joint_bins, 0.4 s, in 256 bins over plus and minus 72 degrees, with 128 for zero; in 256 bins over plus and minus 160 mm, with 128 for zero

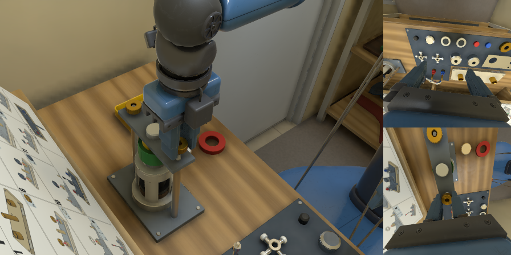R joints -16 50 50 0 -100 -81, 680 -48 215, 0 0 -100, -99 -11 0, 24. L joints 1 0 123 0 -107 -1, 467 221 184, 28 0 -96, 0 100 0, 94. Torso joints 757. Base. Camera 916 297 703, -41 -54 -73, -84 54 6

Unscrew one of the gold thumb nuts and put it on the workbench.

128 109 166 128 109 148 36 128 128 128 128 128 128 255 128 128 128 128
